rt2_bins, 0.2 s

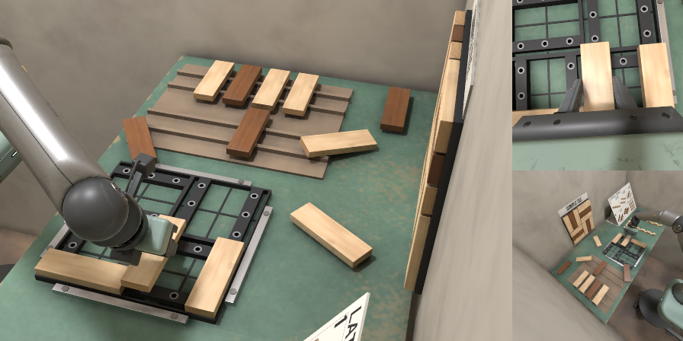R 602 -163 56, 0 56 -83, 100 0 0, 45. Camera 954 -769 765, -23 74 -64, 96 29 -1

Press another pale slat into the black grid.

0 128 128 127 128 128 128 174
